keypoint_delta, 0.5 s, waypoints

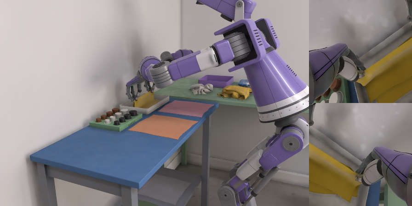R -33 413 1723, 0 100 0, -92 0 40, 1, tips 16 38 123, 21 53 126, 4 55 125, -12 49 122. L -115 415 1554, 0 100 0, 88 0 -48, 0, tips 15 -43 123, 22 -54 126, 4 -57 124, -12 -51 122. Base. Camera 484, -1 27 96, 100 2 0

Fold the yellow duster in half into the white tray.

R481519509497499502505499499t500511496i499492497m499497499r500501500 L483520509498499500498499500t501492497i498511496m500500500r500499500 B500500500
